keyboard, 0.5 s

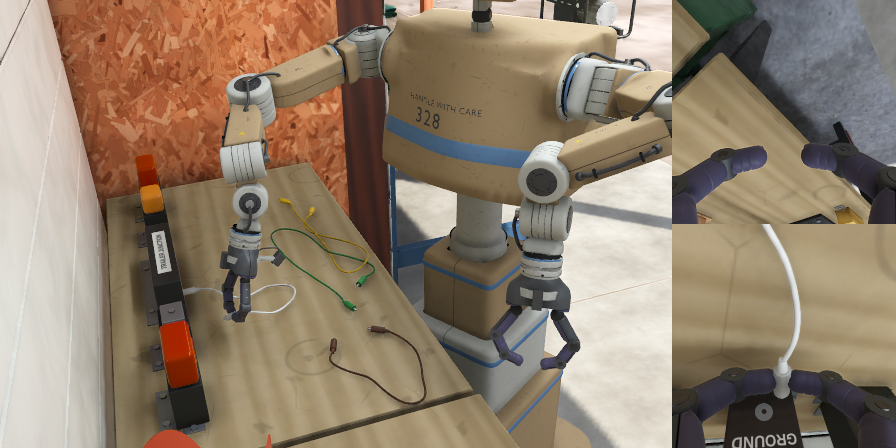R -248 781 1081, -23 93 -30, 46 -17 -87, 7, tips 0 -13 129, 0 10 130. L 253 715 824, -10 95 -29, 95 0 -31, 24, tips 0 21 130, 0 -20 131. Base. Camera 1631, -3 48 88, 100 6 0

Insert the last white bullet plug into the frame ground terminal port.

R> a30 f17 s9 k2 e8 l1 x7 L> x1
